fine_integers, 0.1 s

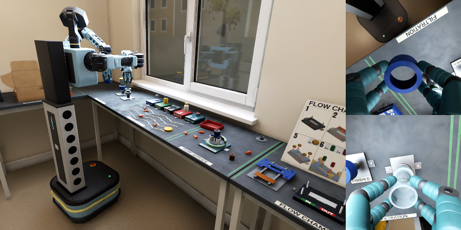R 478 15 150, 0 0 -100, -32 -95 0, 19, tips 19 -18 131, 19 18 130, -19 18 131, -19 -19 131. L 293 27 191, 0 0 -100, 68 74 0, 43, tips 18 29 131, 19 -30 131, -19 -30 131, -19 29 131. Base. Camera -649 -1373 505, 74 58 -35, 63 -78 3
47822,1542,14955,30981,-5058,33,1893,1861,-1762,13059,1857,1751,13039,-1857,1846,13081,-1857,-1877,13054,29278,2710,19073,11371,29247,-43,4304,1846,2942,13070,1857,-2981,13074,-1857,-3010,13075,-1857,2941,13082,0,0,0

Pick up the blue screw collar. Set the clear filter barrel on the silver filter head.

47794,1565,14037,30991,-5056,33,381,1789,-1137,12857,1957,650,12639,-1857,510,12582,-1757,-481,12555,29277,2704,19082,11373,29253,-22,2842,1887,2012,12936,1957,-1521,12703,-1757,-1527,12775,-1757,1530,12780,4,-13,0
